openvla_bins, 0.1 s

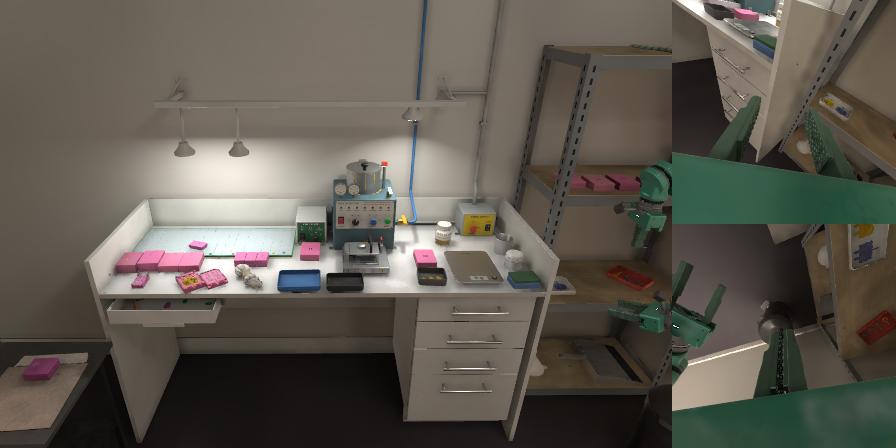R 971 77 1434, 0 90 44, 6 -44 90, 3. L 868 259 1376, -57 -9 81, 80 -27 54, 58. Base. Camera 1633, 0 -90 -44

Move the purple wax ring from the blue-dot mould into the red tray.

128 128 128 128 128 128 0 128 128 128 128 128 128 142 124 126 129
